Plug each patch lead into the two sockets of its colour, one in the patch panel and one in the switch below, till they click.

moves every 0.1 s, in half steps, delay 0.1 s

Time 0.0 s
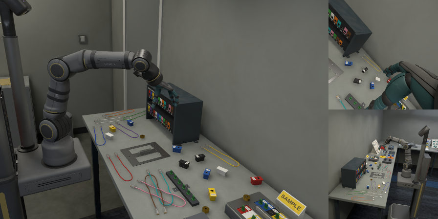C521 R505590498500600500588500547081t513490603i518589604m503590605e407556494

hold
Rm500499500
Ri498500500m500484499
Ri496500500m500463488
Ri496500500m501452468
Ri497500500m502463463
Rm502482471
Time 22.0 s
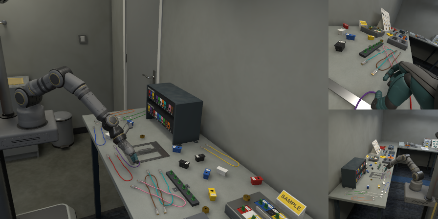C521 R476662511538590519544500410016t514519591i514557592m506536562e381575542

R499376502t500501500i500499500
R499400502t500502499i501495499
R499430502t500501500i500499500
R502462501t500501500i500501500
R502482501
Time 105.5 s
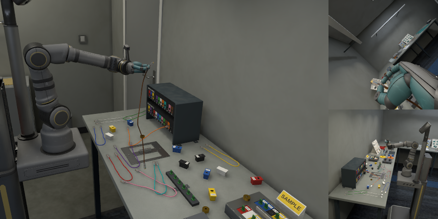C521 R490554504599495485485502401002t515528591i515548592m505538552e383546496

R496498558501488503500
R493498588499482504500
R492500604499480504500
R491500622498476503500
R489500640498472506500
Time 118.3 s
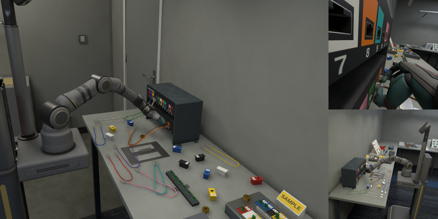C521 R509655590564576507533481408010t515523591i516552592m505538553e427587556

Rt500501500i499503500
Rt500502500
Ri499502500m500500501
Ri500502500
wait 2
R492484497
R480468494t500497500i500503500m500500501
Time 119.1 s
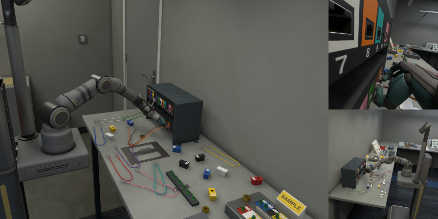C521 R509655590564576507533481408009t515524591i515555592m505537556e427587556

R460450492502498501500i499502500m500500503
R440448488502492501500t499498500i499501500m500500504
R424460491503476502500m500500504
R410482497508456503500m500500503
R408508507511434505500
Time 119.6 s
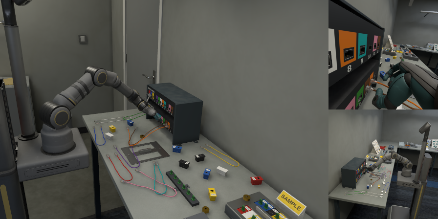C521 R499647589563576513540482410012t514522591i514557592m505537561e419571550

R408530517514418507500
R411546524515408510500m500500501
R411552527515406513500
R417554526514410515500
R424550523513418513500
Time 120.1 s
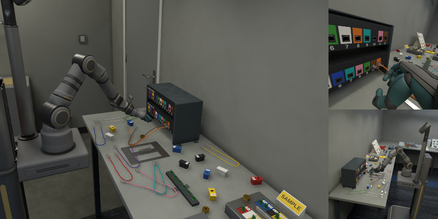C521 R482652594545575548580491441012t514522591i514557592m505536562e412560543

R440540517509434511500
R457528514507450507500
R474516509505470503500
hold
R497500501502494501500
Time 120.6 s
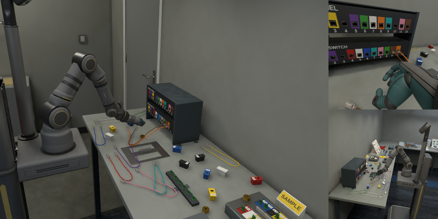C521 R469660598513573567598500481012t514522591i514557592m505536562e415559538

hold
R503498499
hold
R499506509
R495518525
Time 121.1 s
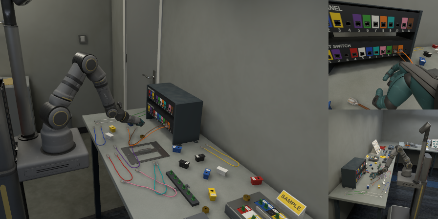C521 R469660599512573567599500483012t514522591i514557592m505536562e415559538

R488532545
R483546564500502500500
R482550568
R484552562
R489548548
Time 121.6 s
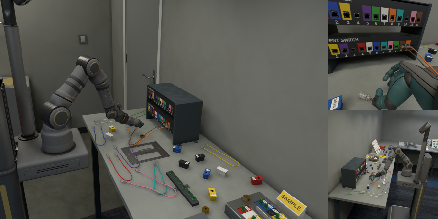C521 R466667609512573567598500482012t514522591i514557592m505536562e417567548

R495544533
R499536519
R500528510
R502518504
hold
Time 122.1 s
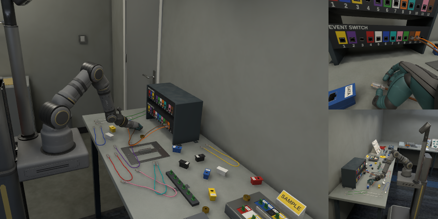C521 R465675615512573567598500482012t514522591i514557592m505536562e419574553

hold
hold
R500502500t500503500i500497500
Rt500505500i500495500
hold
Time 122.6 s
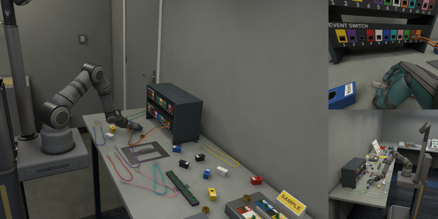C521 R465675615512573567598500482011t515523591i514556591m505536562e419574553

Ri501495500
Ri501495500
hold
Rt499502500i500495500
Rt499502500i500495500
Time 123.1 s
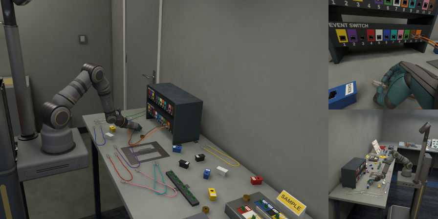C521 R465676615512573567598500482004t515527591i516549592m505536562e419574553

Rt499501499i500497499
Rt501509495i502491495m500500498
R501502498t501515492i503486491m500500497
Rt501517491i503485490
Rm500500497
